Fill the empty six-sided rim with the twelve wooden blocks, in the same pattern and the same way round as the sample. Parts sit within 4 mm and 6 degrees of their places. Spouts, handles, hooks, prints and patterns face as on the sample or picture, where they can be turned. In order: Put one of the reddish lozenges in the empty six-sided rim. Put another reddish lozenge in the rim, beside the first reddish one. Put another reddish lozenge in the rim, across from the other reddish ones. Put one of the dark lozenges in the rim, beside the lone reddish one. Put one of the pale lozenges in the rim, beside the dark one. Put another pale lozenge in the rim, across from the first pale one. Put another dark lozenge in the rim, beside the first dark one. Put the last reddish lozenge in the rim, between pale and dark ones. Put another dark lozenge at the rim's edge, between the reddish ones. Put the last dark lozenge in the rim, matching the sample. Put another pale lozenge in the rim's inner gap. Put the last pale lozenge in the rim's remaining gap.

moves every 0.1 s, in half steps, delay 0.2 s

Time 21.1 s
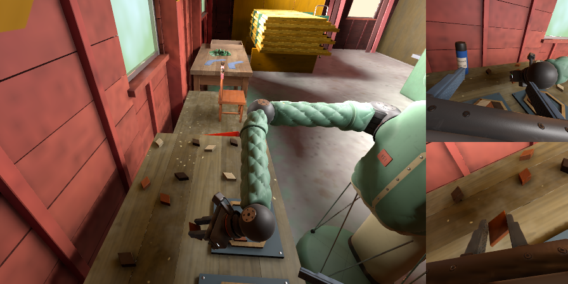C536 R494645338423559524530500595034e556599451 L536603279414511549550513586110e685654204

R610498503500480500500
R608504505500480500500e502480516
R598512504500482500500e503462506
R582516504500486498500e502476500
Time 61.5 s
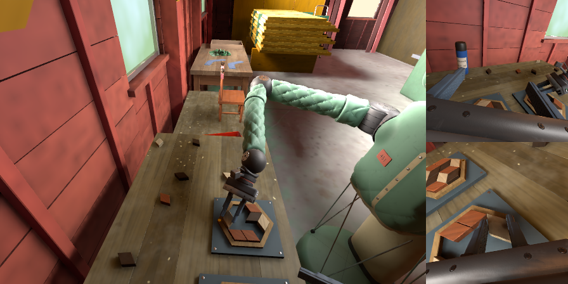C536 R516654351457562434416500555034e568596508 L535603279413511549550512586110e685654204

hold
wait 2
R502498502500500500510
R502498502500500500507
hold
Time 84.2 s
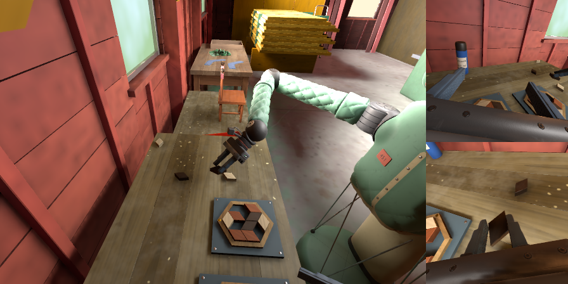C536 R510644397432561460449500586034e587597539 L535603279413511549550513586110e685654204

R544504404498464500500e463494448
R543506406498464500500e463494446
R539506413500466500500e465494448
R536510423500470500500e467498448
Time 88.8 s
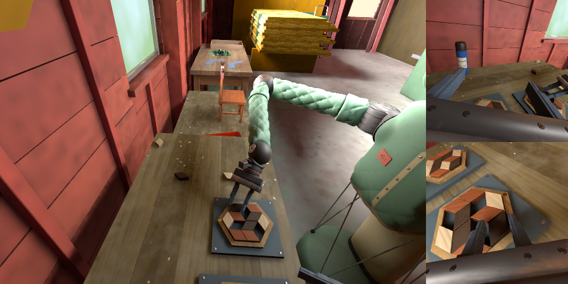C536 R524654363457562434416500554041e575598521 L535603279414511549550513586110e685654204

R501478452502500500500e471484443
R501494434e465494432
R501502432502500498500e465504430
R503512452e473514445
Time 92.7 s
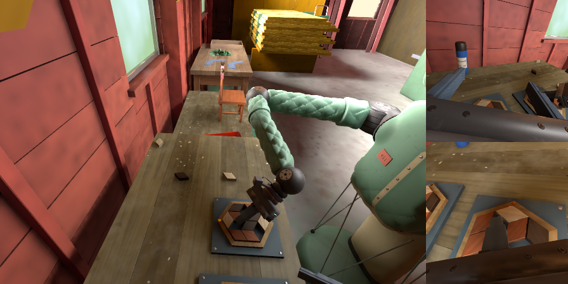C536 R524651347425562477471500596000e559602483 L535603279413511549550513586110e685653204

R504500504500534502500e490510443
R504500504500530502500
R504500504500522500500
R502498504500514500500
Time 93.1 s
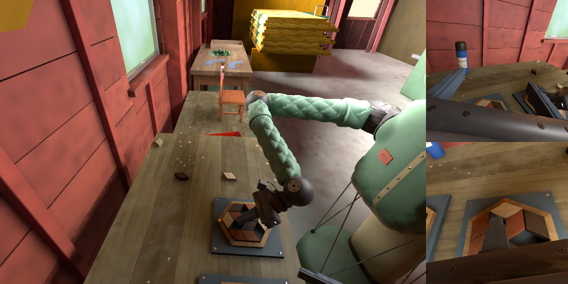C536 R524652348421562497496500600000e557604473 L535604279413511549550512586110e685654204

R502498504
R502498502500502500500
hold
hold
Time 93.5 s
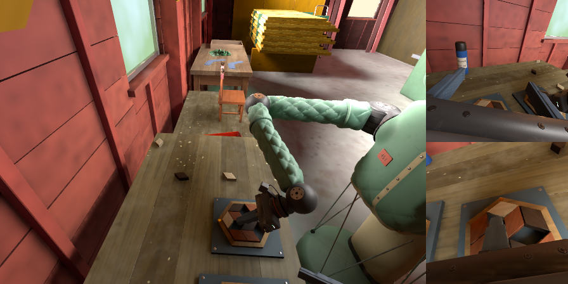C536 R524653348422562504505500600000e557605471 L536603279414511549550512586110e685654204

R502500500
R502504500
R502508502
R502508502
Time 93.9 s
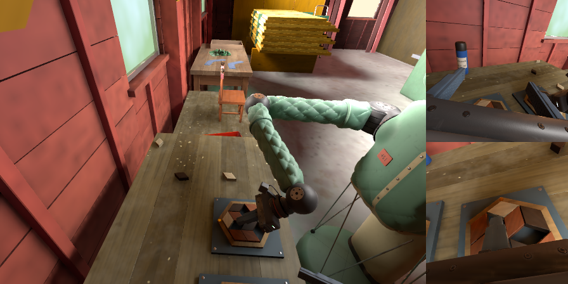C536 R524653348422562504505500600000e557605471 L536603279413511549550513586110e685654204

R503504506
R503498510
R501492510
R502488504
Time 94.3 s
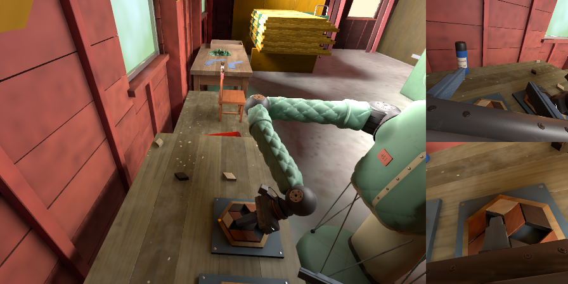C536 R524655349422562504505500600000e557606471 L535604279414511549550512586110e685654204

R502486500e499496490
R502486498e499494492
R502486498e499496490
R502486500e499496492
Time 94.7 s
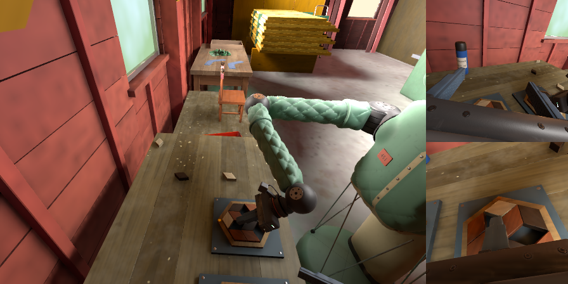C536 R524653349422562504505500600000e557604471 L536603279413511549550513586110e685654204

R502482502e501496494
R502484502
R502488502
R500482502
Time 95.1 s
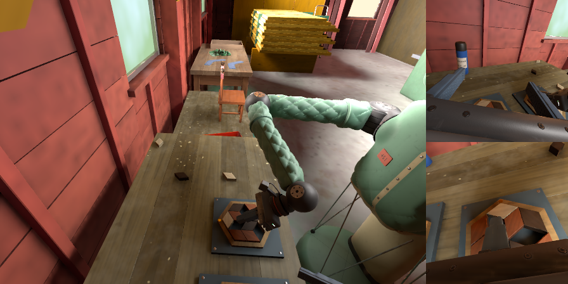C536 R525651349422562504505500600000e557603471 L536604279414511549550513586110e684655204

R504486502
R504486502
R502484502
R502484502
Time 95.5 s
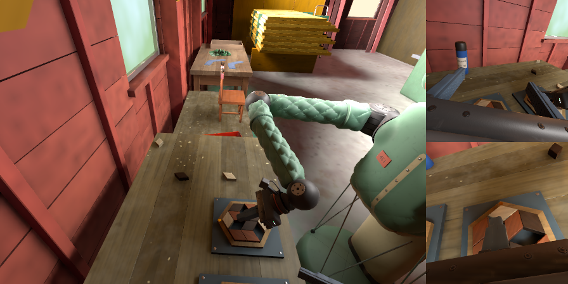C536 R525648349422562504505500600000e557601472 L536603279414511549550513586110e684654203

R502488502
hold
hold
R486496519500500502540e501496514
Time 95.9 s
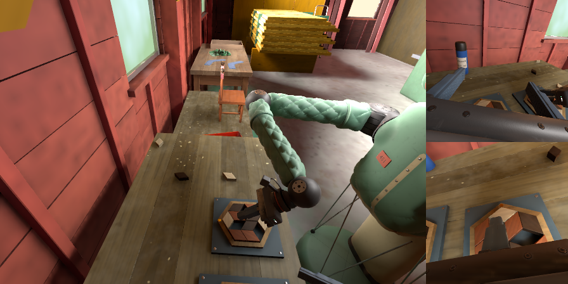C536 R524646349422562504505500600000e557601472 L536603279414511549550513586110e684654203

R468496537500498502540
R450496557498494500540
R437500570498492500540
R430498576500494502527
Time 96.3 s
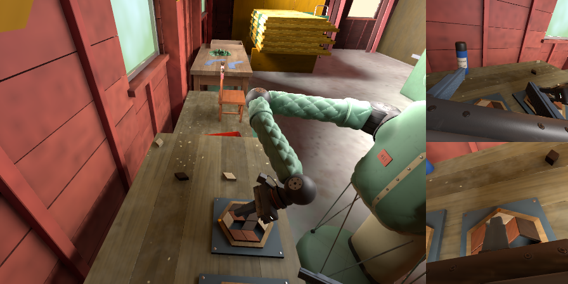C536 R520646353421561503504500600015e559600480 L536603279414511549550513586110e684654204

R430500576500494502500e519506572
R434500574500492500500e520506564
R432500576500494502500e522504564
R432504576500494502500
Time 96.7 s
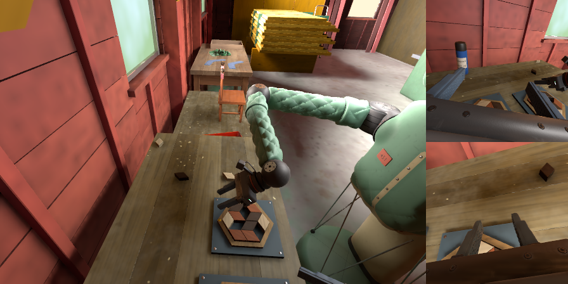C536 R505646369421561499499500600052e563600497 L535603279413511549550513586110e685654204

R430504575500492502500
R430500577500492500500
R434504576500494500500e521512548
R434508574500494502500e520512542
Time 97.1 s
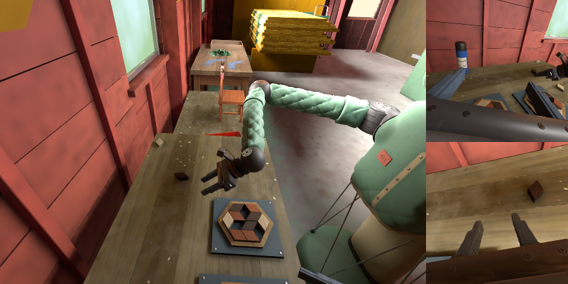C536 R490648385421561495494500600052e569602510 L535603279414511549550513586110e685654204

R434512574500494502500e517512534
R439516568500494502500e515518530
R448516557498494502500e510516519
R468522537
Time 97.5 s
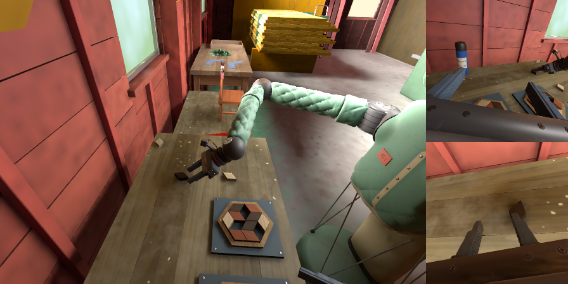C536 R475650400421560492489500599052e573603520 L536603279413511549550513586110e685654204

R486518519500498500500
R497512506
hold
hold
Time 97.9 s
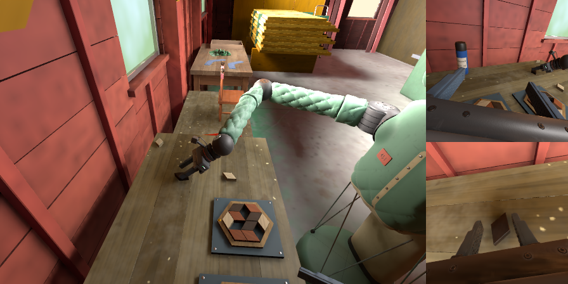C536 R469655407421560489487500599052e575606522 L535603279413511549550513586110e685654204

hold
R500504502500498500500
R498512502500496500500
R500510502
R502502502
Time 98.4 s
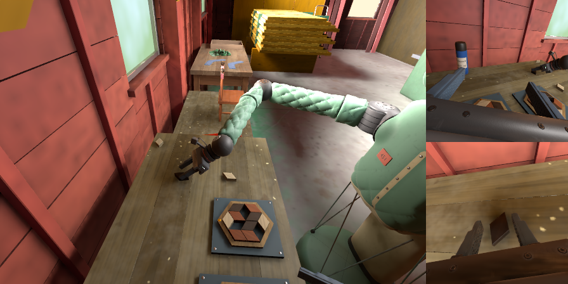C536 R469656407421560488486500599052e575607522 L536603279414511549550513586110e685654204

hold
R502496502500500500478
hold
hold
hold
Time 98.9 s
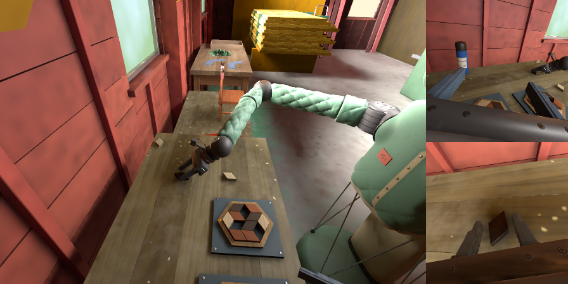C536 R468657407421560488485500599049e575607522 L536603279413511549550513586110e685654204

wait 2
R502498500500500500496
hold
R502498502
hold
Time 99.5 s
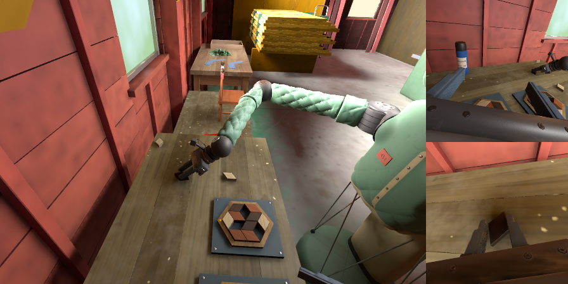C536 R468657407421560488485500599034e575607522 L536603279413511549550513586110e685654204

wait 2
R506476499
R511456491500496500500
R531442469500486500500e498472496
R554448445498476500500e500472498
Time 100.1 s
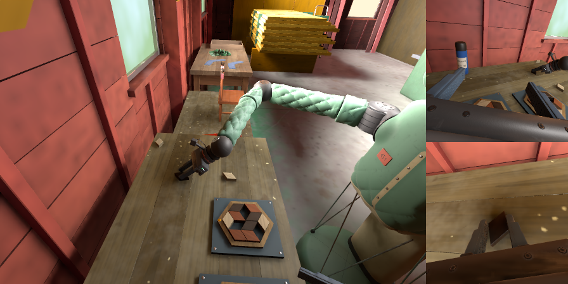C536 R469655406421560488485500599034e575605522 L535604279414511549550512586110e685654204

R567458428498470500500e495480489
R572474423500468500500e493488487
R574480419500466500500e491492485
R579488417500466500500e488498479
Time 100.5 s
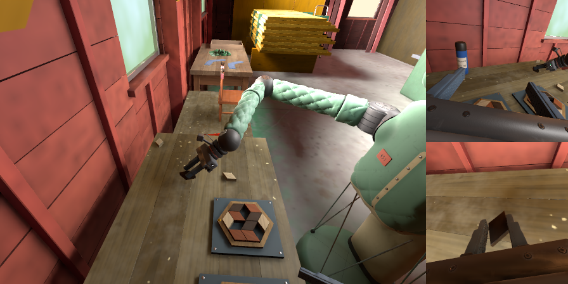C536 R480645394425560474468500595034e575599522 L536603279413511549550512586110e685654204

R579490415498466500500e486500477
R579494417498466500500e485498472
R578498419500468500500e483496468
R578498419500468500500e481496464
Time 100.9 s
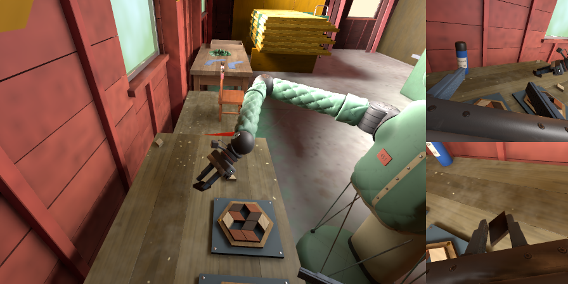C536 R496643376433560456445500584034e573598519 L535603279413511549550513586110e685654204

R579502415500466500500e480500462
R577504417500466500500e478504458
R569510428500470500500e480504460
R560514442498476500500e482506460
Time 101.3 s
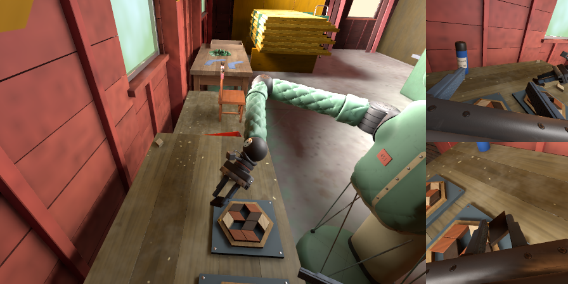C536 R512644358445560442427500568034e570597512 L535603279413511549550512586110e685654204

R540518462498482500500
R522518480500488500500
R511510493500494500500
hold
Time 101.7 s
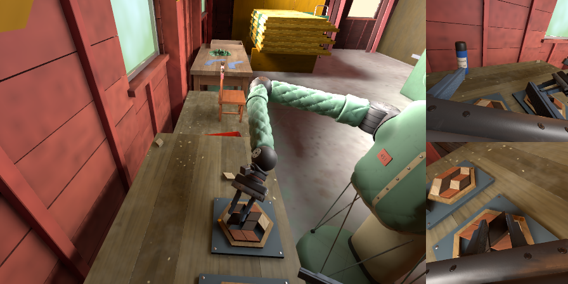C536 R523648347455560434417500556034e568598507 L535604279414511549550512586110e685654204

hold
hold
R502498500
R502500500
R502502500
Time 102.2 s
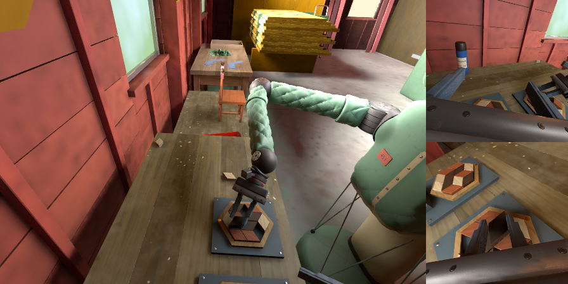C536 R523649346456560433416500555034e567599507 L536603279413511549550513586110e685654204

R502504502
R502508502
R502508502
R502508502
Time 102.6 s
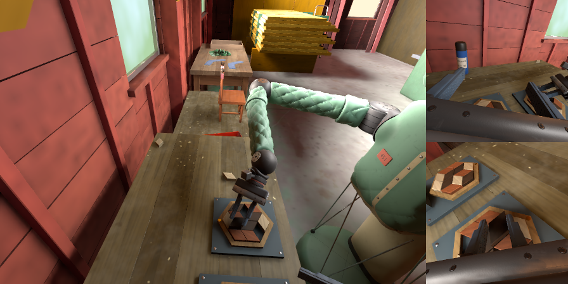C536 R523650346456560433416500555034e567600506 L536603279413511549550512586110e685654204

R502508502
R502506500
R502504500
hold
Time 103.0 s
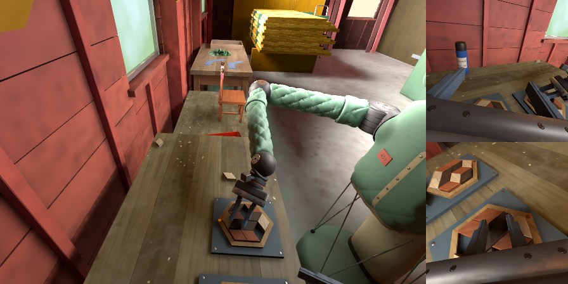C536 R523653346456560433416500555034e567602506 L536603279413511549550513586110e685654204

hold
hold
R504498502500500500510
R504498502500500500507
hold
